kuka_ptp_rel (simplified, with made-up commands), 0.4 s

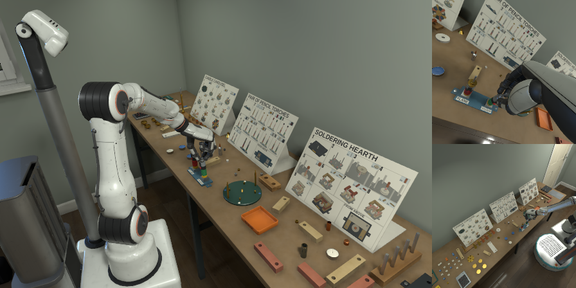R joints -60 2 119 -58 50 70, 403 410 138, 0 2 -100, 99 12 0, 10, tips 21 50 176, 33 80 177, 9 82 177, -14 60 84, -30 58 76. Torso joints 457. Base. Camera 153 -734 827, 24 85 -48, 95 -30 -7

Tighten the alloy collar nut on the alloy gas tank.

PTP_REL {A1 -3.67, A2 12.80, A3 -16.46, A4 -4.32, A5 35.06, A6 18.15}
GRIP(0.0)
SET_thumb({thumb_x 0.1, thumb_y 1.4, thumb_z 0.0})
SET_index({index_x 0.1, index_y -1.1, index_z -0.4})
SET_middle({middle_x 0.1, middle_y -1.3, middle_z -0.7})
